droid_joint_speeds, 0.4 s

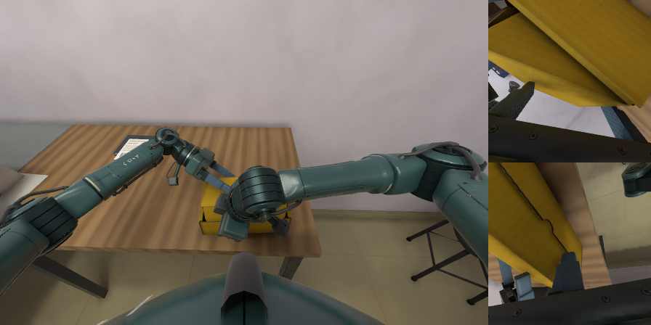R joints 74 21 -93 122 -127 75 23, 355 44 103, 27 33 -90, -95 21 -21, 0. L joints 53 28 -58 69 -64 79 -49, 481 44 95, -30 -82 -48, 85 -1 -52, 105. Torso joints 400. Base. Head 0 44. Camera 111 0 532, 72 0 -69, 0 -100 0

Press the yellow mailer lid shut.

[0.23, 0.13, 0.19, -0.01, 0.47, 0.15, -0.34, 1.00, 0.00, 0.00, 0.00, 0.00, 0.00, 0.00, 0.00, 0.05, 0.000, 0.000, 0.000, 0.000, 0.00, 0.00]
